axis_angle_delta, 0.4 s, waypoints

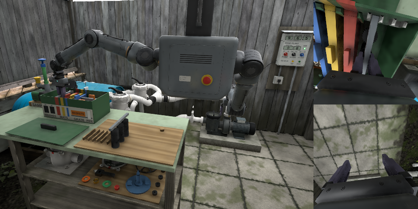R 582 -279 782, 0 0 -100, 0 100 0, 94. L 150 886 965, 0 0 -100, 4 100 0, 19. Base. Camera -931 -18 1373, 92 20 -35, 22 -98 2

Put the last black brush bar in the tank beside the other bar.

right position: 0.0 0.0 0.0
left position: 0.6 -1.1 4.6; rotation: 0.28 -0.07 -0.96 0.3
base: 0.0 0.0 0.0
